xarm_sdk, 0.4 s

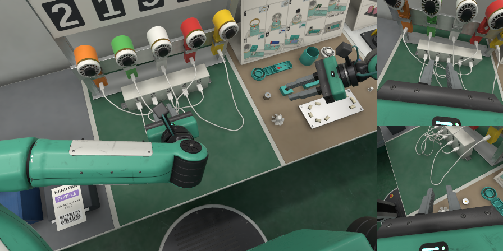R 470 -329 180, 26 72 -65, 94 -35 -1, 27. L 519 43 210, 84 0 -55, 0 -100 -1, 27. Base. Camera 253 84 766, 34 -15 -93, -34 -94 3
right.set_servo_cartesian([470.1, -329.3, 179.7, -179.1, -49.7, 68.9])
right.set_gripper_position(207)
left.set_servo_cartesian([518.7, 42.7, 210.0, -179.5, -56.7, -0.3])
left.set_gripper_position(206)
base.move(0.0, 0.0, 0.0)

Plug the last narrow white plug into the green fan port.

right.set_servo_cartesian([470.4, -329.1, 179.8, -179.2, -49.7, 69.0])
left.set_servo_cartesian([486.1, 30.1, 224.0, -179.9, -57.3, 0.1])
